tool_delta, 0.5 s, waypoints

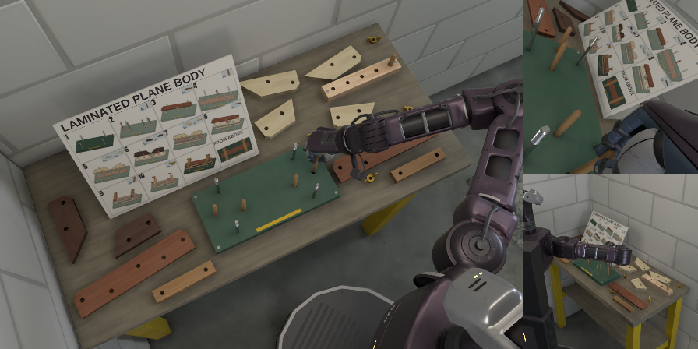R 146 1062 441, 0 100 0, -94 0 33, 2, tips 13 31 105, 20 45 106, 5 47 105, -8 36 48, -18 34 45. Base. Camera 1177, 1 94 35, 100 -1 0

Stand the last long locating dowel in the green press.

R500501510500500500498t501508498i499497498m500496498r500500500l500500500
